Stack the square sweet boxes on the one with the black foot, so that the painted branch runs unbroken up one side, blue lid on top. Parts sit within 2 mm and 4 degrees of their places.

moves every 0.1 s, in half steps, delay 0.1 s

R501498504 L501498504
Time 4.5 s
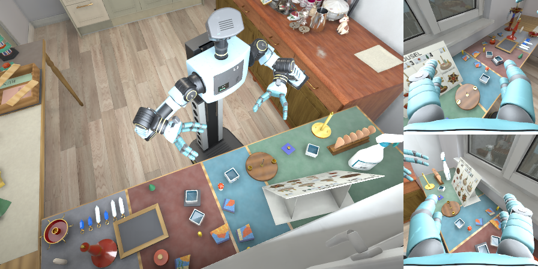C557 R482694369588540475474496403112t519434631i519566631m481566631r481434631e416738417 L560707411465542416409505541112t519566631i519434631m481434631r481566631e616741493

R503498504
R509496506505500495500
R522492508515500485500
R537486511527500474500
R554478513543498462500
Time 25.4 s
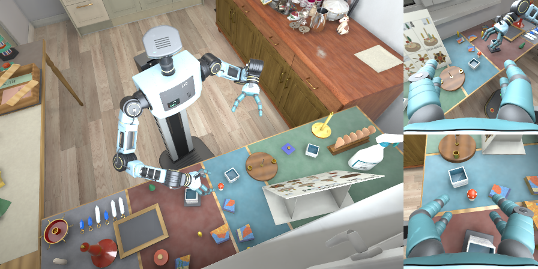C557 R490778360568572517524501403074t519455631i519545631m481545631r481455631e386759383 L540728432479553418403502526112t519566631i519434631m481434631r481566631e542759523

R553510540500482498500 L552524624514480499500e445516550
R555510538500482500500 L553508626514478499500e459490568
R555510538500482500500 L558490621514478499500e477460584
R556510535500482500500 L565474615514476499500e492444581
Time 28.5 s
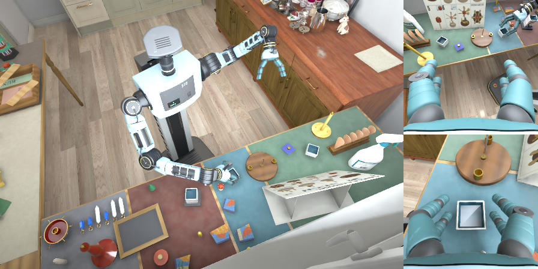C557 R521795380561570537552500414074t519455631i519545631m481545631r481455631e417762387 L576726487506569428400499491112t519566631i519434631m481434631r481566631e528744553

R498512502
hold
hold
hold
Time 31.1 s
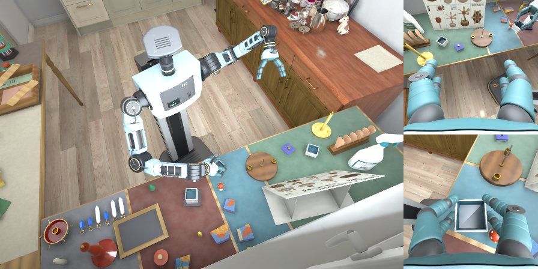C557 R502777384552571547568499426039t519472631i519528631m481535632r481465632e405760383 L576726487506569428400499491112t519566631i519434631m481434631r481566631e528744553

R377428538502458502500m500480496r500520496
R375428536502458502500m500478496r500522496
R376426534500460502500m500477495r500523495
R379424529500460502500m500476495r500524495e436456478
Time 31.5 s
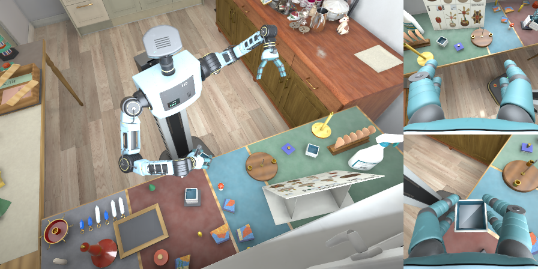C557 R482766390540571558582500443039t519472631i519528631m481535632r481465632e394757380 L576726487506569428400499491112t519566631i519434631m481434631r481566631e528744553

R391430527502464500500m500475494r500525494e438448476
R410440521502470500500m500474494r500526494e445448479
R436456515502480502500m500473493r500527493e460460484
R463474508502488502500m500472493r500528493
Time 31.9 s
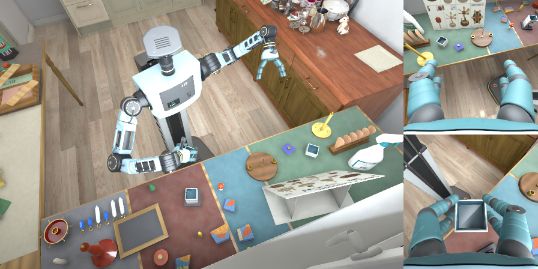C557 R465755394529571564591499459039t519472631i519528631m481535632r481465632e383750377 L576726487506569428400499491112t519566631i519434631m481434631r481566631e528744553

Rm500470492r500529492 L498498500502500500500
R492496502r500530491
Rm500468491r500531491
Rm500467490r500532490
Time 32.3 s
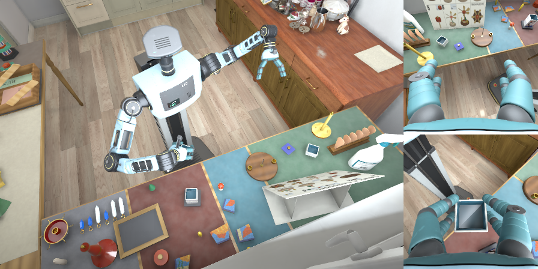C557 R462753395526571566593500462039t519472631i519528631m481535632r481466632e381747376 L576726487506570429400500491112t519566631i519434631m481434631r481566631e528744553

Rm500466490r500533490
Rm500465489r500534489
Rm500464489r500535489 B505504505
Rm500463488r500536488 B513510514
Rm500462487r500537487 B522518525
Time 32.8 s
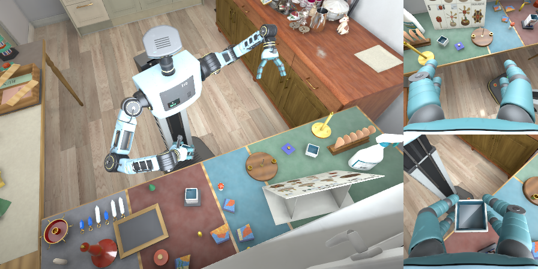C557 R463752395526570566593500463039t519472631i519528631m481535632r481466632e382747375 L577725488508570429401500490112t519566631i519434631m481434631r481566631e529744553

Rm500461486r500538487 B530525534
Rr500539486 B537531541
Rm500460485 B542535547
Rm500459484r500540485 B546539552
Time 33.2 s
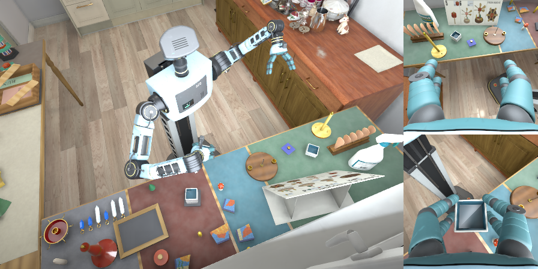C557 R491752394518570569596500474039t519472631i519528631m481534632r481466632e408747366 L594726499515570430402500479112t519566631i519434631m481434631r481566631e537744558

Rm500458484r500541484 B548542555
Rr500542484 B549542556
Rm500457484 B548541556
Rm500456483r500543483 B546539553
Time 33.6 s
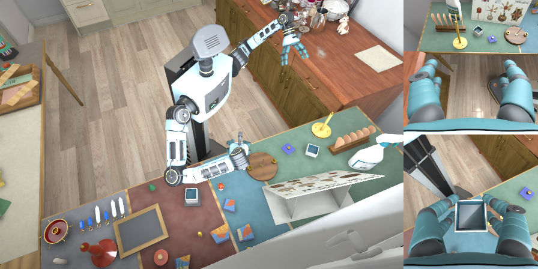C557 R533753398506570571600501490039t519472631i519528631m481534632r481466632e454747357 L616726519526570433407500463112t519566631i519434631m481434631r481566631e550744567

Rr500544483 B542536548
B537531542
B530525534
B522518525
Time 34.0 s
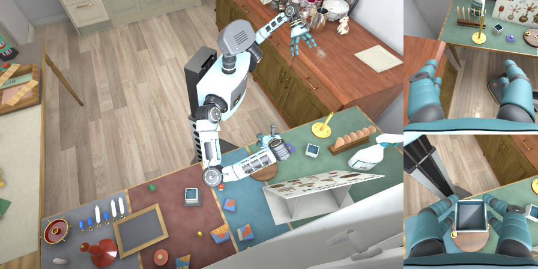C557 R566752408496571571600501504039t519472631i519528631m481534632r481466632e496747356 L632726539535570438413499450112t519566631i519434631m481434631r481566631e559744578

B514511515
hold
hold
hold
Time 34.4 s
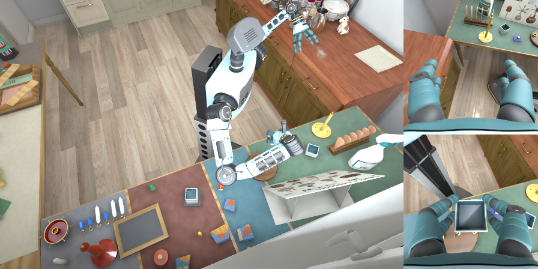C557 R575752411494571571600501508039t519472631i519528631m481534632r481466632e510747356 L635726544538570439415499447112t519566631i519434631m481434631r481566631e563744581

hold
hold
hold
hold
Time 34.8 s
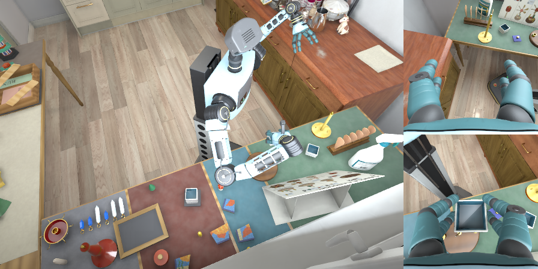C557 R575753410494570571600501508039t519472631i519528631m481534632r481466632e511747356 L635726544538570439415500447112t519566631i519434631m481434631r481566631e563744581

hold
hold
hold
hold
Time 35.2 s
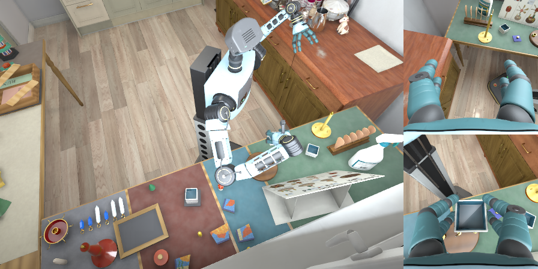C557 R574752410494571571600500508039t519472631i519528631m481534632r481466632e511747356 L635726544538570439415500447112t519566631i519434631m481434631r481566631e563744581

R496500499500498500500
R480496490500492500500
R459496478500482500500e474478485
R432500465500472500500e452462477
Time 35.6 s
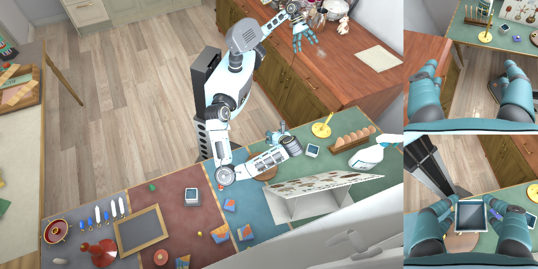C557 R573752410492570570599501511039t519472631i519528631m481534632r481466632e510747356 L635726544538570439415500447112t519566631i519434631m481434631r481566631e563744581

R408508458500462500500e433444471
R391518455500456500500e421444475
R383528457500452500500
R379536456500452500500
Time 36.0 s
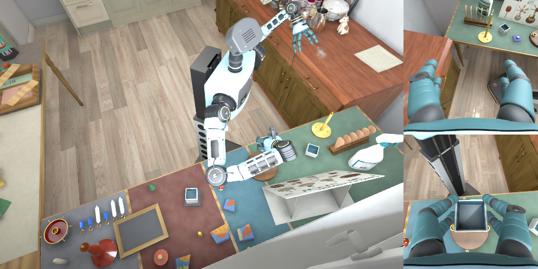C557 R558754403478571567595500530039t519472631i519528631m481534632r481466632e500739352 L635726544538570439415500447112t519566631i519434631m481434631r481566631e563744581

R379540456500450500500
R378542454500450502500
R380542451500450502500
R382538445500452502500
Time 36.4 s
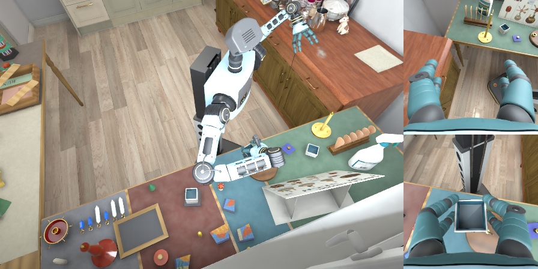C557 R539761396461571559584499555039t519472631i519528631m481534632r481466632e486730351 L635726544538570439415500447112t519566631i519434631m481434631r481566631e563744581

R385532440498450500500
R390528433498450500500
R396522430498450500500
R403518424498450500500
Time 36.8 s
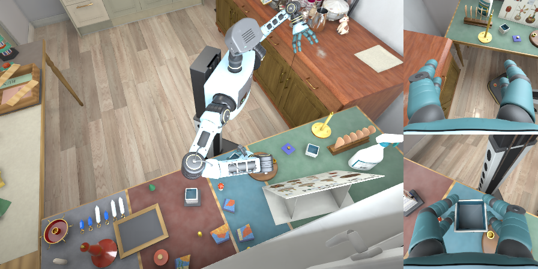C557 R520767385447571547566500575039t519472631i519528631m481534632r481466632e476712352 L635726544538570439415500447112t519566631i519434631m481434631r481566631e563744581

R408514421500450500500
R417510415500450500500
R423508414498452502500
R429508415498452500500
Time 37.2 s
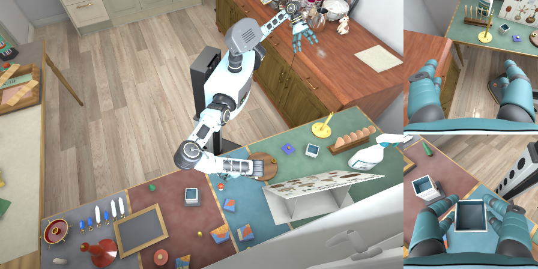C557 R505769372436571531543499590039t519472631i519528631m481534632r481466632e473697356 L635726544538570439415500447112t519566631i519434631m481434631r481566631e563744581

R432510416498450500500
R432512418498450500500
R431514424498452500500
R436514438498460500500
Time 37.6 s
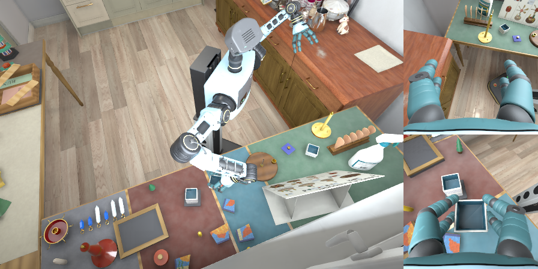C557 R494771358430571513518499598039t519472631i519528631m481534632r481466632e471689360 L635726544538570439415500447112t519566631i519434631m481434631r481566631e563744581

R447512452498468500500
R465508470498478500500
hold
R493502495
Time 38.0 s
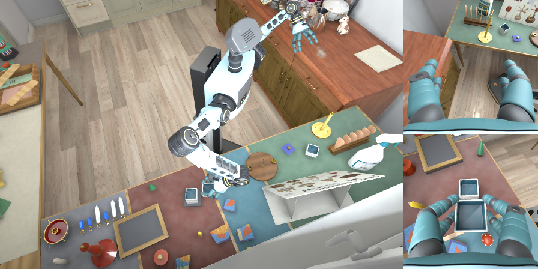C557 R486773350429570501501500600039t519472631i519528631m481534632r481466632e470683363 L635726544538570439415500447112t519566631i519434631m481434631r481566631e563744581

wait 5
R500500500
hold
hold
R482500502502500498500
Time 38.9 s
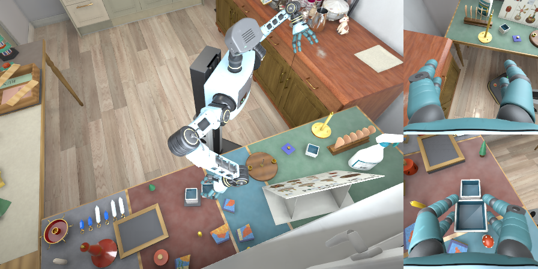C557 R486773350429570499499500600039t519472631i519528631m481534632r481466632e470683363 L635726544538570439415500447112t519566631i519434631m481434631r481566631e563744581

R461502500503500495500
R433502500505500493500
R412504498507500493500
R403506497506502491500
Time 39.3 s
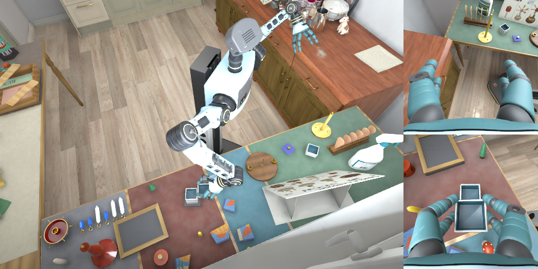C557 R479774350431572501499498600039t519472631i519528631m481534632r481466632e469679366 L635726544538570439415500447112t519566631i519434631m481434631r481566631e563744581

R410508498507500493500
R433510500505500493500
R459512500
R482514500
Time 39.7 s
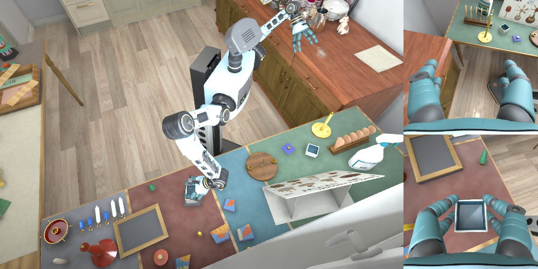C557 R466775349434575504499495600039t519472631i519528631m481534632r481466632e467672373 L635726544538570439415500447112t519566631i519434631m481434631r481566631e563744581

R494514499
R498512498
R498510500
R498508500
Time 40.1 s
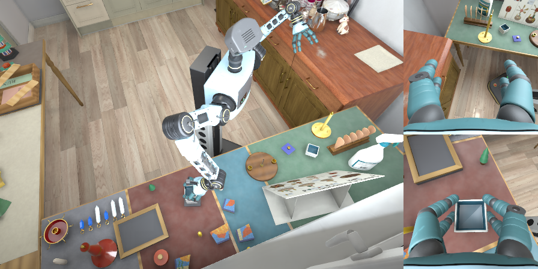C557 R464778349434575504499494600039t519472631i519528631m481534632r481466632e467673373 L635726544538570439415500447112t519566631i519434631m481434631r481566631e563744581

R498508500498500502500
R500510502493500507500
R503512504490500510500
R503510504492500510500
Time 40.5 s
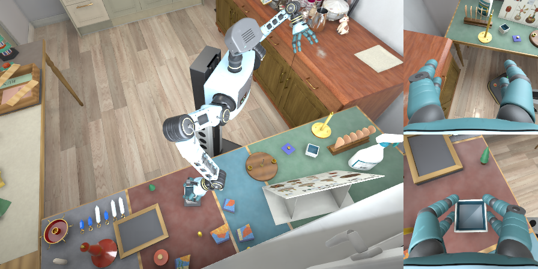C557 R464779349433574502500496600039t519472631i519528631m481534632r481466632e467674372 L635726544538570439415500447112t519566631i519434631m481434631r481566631e563744581

R502506502495500505500
hold
hold
hold
Rt500492500i500508500m500462486r500538486
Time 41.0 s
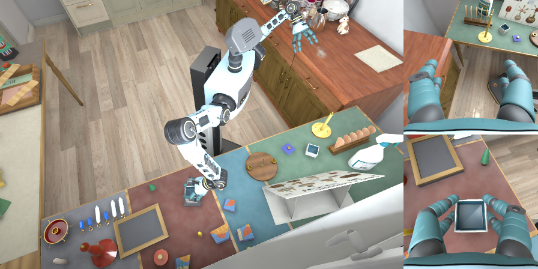C557 R464780350430572500500500600039t519472631i519528631m481534632r481466632e468675369 L635726544538570439415500447112t519566631i519434631m481434631r481566631e563744581

Rt500480500i500520500m500473493r500527493
Rt500475500i500525500m500481498r500518498
Rm500485499r500515499
Rm500488500r500511500
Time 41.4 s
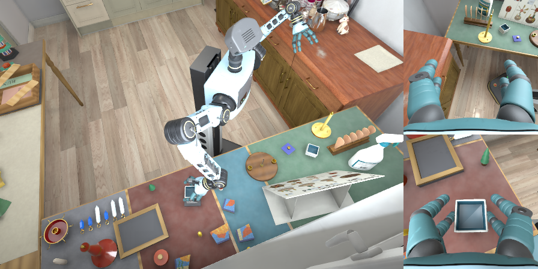C557 R464780350430572500500500600079t519451632i519546632m481535632r481465632e468675369 L635726544538570439415500447112t519566631i519434631m481434631r481566631e563744581

Rm500492501r500508501
Rm500496501r500504501
Rm500499501r500501501
Ri500501500m500503500r500498500
R498502500m500506500r500494500
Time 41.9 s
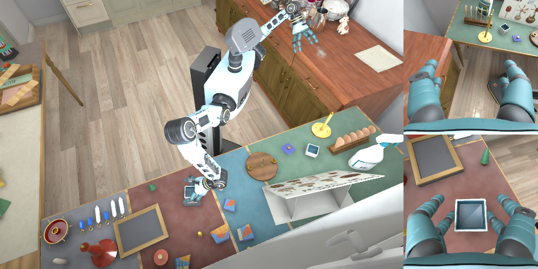C557 R464780350430572500500500600091t519446631i519553631m481536633r481464633e468675369 L635726544538570439415500447112t519566631i519434631m481434631r481566631e563744581

Rm500509499r500491499
Rm500513498r500487498
Rm500513498r500487498
Rm500510498r500490498
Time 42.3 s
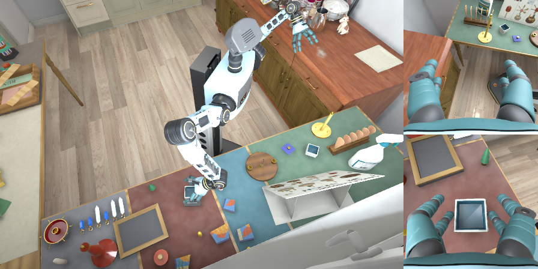C557 R464780350430572500500499600092t519446631i519554631m481544633r481456633e468676369 L635726544538570439415500447112t519566631i519434631m481434631r481566631e563744581

hold
hold
R502486500t500504500i500495500m500496500r500505500
R509472502500502500500r500505500
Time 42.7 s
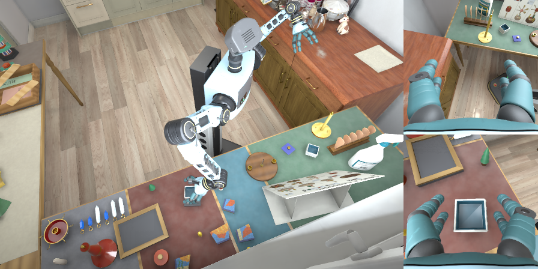C557 R464780350430572500500499600092t519446631i519554631m481553631r481447631e468676369 L635726544538570439415500447112t519566631i519434631m481434631r481566631e563744581

R525452513500508500500t500504500i500495500m500495500r500505500
R546440523500518500500t500505500i500495500m500495500r500505500
R572444540500530500500i500495500m500496500
R591456555500540498500t500501500i500498500m500498500r500502500
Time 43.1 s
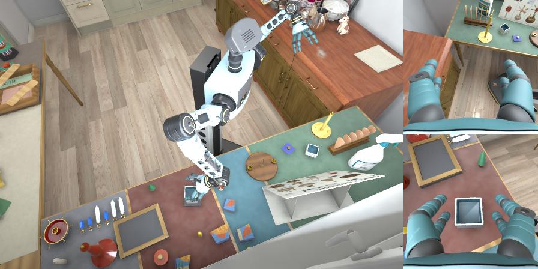C557 R468774351430572503503500600082t519451631i519549631m481549631r481452631e468672372 L635726544538570439415500447112t519566631i519434631m481434631r481566631e563744581

R606474566500546498500t500506500i500490500m500490500r500511500
R611488571502550498500t500501500i500499500m500499500r500501500
R614498577502550498500t500508500i500487500m500488500r500512500
R614502579502550498500t500499500i500503500m500503500r500496500
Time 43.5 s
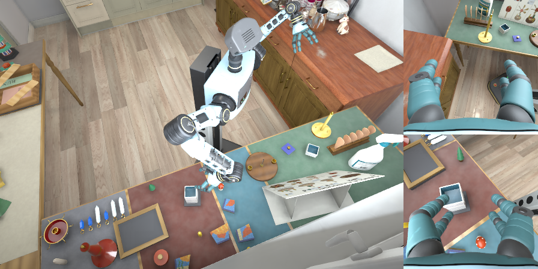C557 R484768361434573518527501596071t519456631i519543631m481542631r481459631e468676369 L635726544538570439415500447112t519566631i519434631m481434631r481566631e563744581

R615504582502548498500i500503500
R615502582502548498500
R617502584502546498500
R617500582500546498500
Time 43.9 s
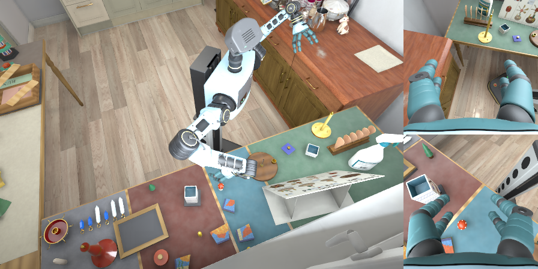C557 R503769375441573534551501586072t519455631i519544631m481544631r481456631e471688360 L635726544538570439415500447112t519566631i519434631m481434631r481566631e563744581

R619500582499544496500
R619500580499544496500
R622500575499544496500
R623502573500544498500
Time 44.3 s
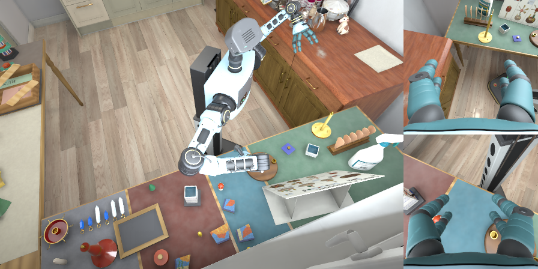C557 R522769388452575546570501571074t519455631i519545631m481545631r481455631e475709353 L635726544538570439415500447112t519566631i519434631m481434631r481566631e563744581

R628504567500544498500
R629506563500544498500e597618513
R634508556500544498500e598578510
R635512550500544498500
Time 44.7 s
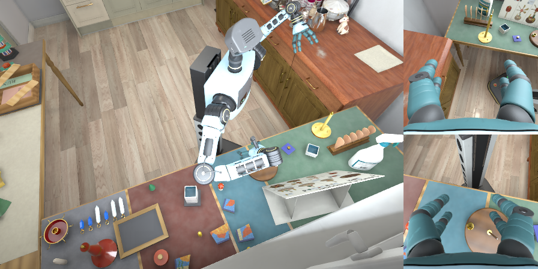C557 R543769399465575556585501552074t519455631i519545631m481545631r481455631e488737353 L635726544538570439415500447112t519566631i519434631m481434631r481566631e563744581

R637516541499542496500
R637518533499544496500
R638522525499544496500
R638526516500544498500
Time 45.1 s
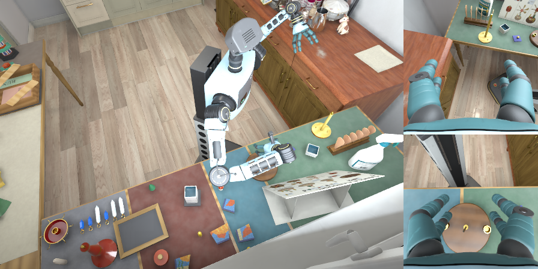C557 R566772406479576562595501531074t519455631i519545631m481545631r481455631e504746356 L635726544538570439415500447112t519566631i519434631m481434631r481566631e563744581

R639528510498544498500
R640530506498544498500
R640530504498544498500
R640530504498546498500
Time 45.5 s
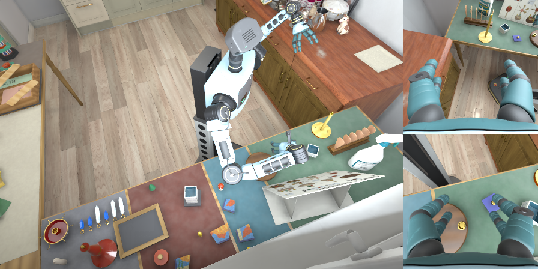C557 R589776408494576565600501508074t519455631i519545631m481545631r481455631e519751361 L635726544538570439415500447112t519566631i519434631m481434631r481566631e563744581

R638530504500546498500
R638530506499546496500
R637526509497546496500
R631524514497544496500
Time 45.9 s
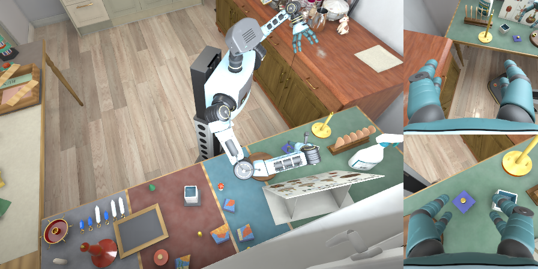C557 R612781409510576564599501483074t519455631i519545631m481545631r481455631e532752367 L635726544538570439415500447112t519566631i519434631m481434631r481566631e563744581

R612518518498538498500
R587512517498532498500
R554506513
hold
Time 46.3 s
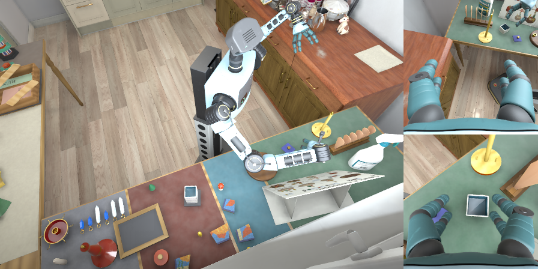C557 R632784411523576560593501463074t519455631i519545631m481545631r481455631e543750375 L635726544538570439415500447112t519566631i519434631m481434631r481566631e563744581

hold
hold
hold
hold
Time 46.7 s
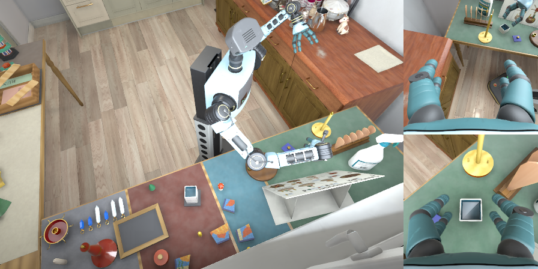C557 R636785412526577558591500459074t519455631i519545631m481545631r481455631e545750376 L635726544538570439415500447112t519566631i519434631m481434631r481566631e563744581

R501514504500502498500
R502530510
R503546514
R503550516
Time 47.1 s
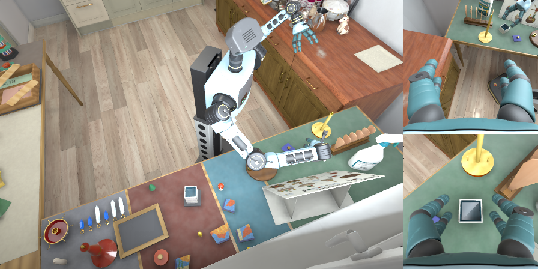C557 R636788413527577558591500458074t519455631i519545631m481545631r481455631e545751377 L635726544538570439415500447112t519566631i519434631m481434631r481566631e563744581

R503548514
R502542510
R501532506
R498520502
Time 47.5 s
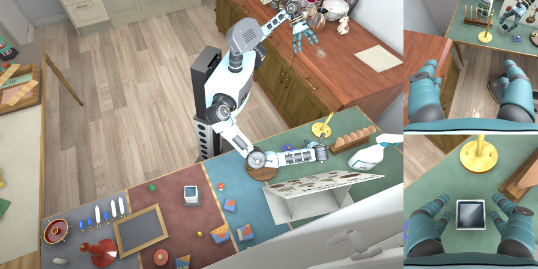C557 R637796415527577558591500458074t519455631i519545631m481545631r481455631e545753380 L635726544538570439415500447112t519566631i519434631m481434631r481566631e563744581

R498510500500502500500
hold
hold
hold
hold
